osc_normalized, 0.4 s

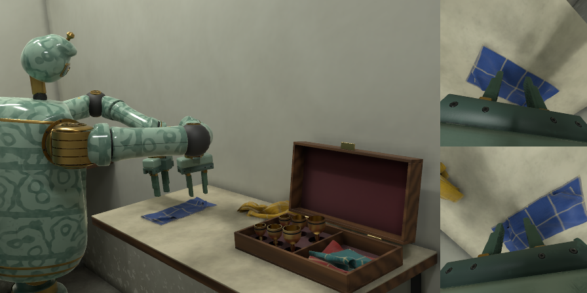R 549 -59 72, 2 1 -100, -97 25 -2, 38. L 472 47 72, 1 -2 -100, 92 40 0, 41. Base. Camera -373 -1504 586, 57 80 -21, 80 -59 -8

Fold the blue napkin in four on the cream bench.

[-0.134, 0.060, -0.057, 0.143, -0.017, 0.321, 0.25, 0.118, -0.022, -0.057, -0.121, -0.040, -0.306, 0.26, 0.000, 0.000, 0.000]
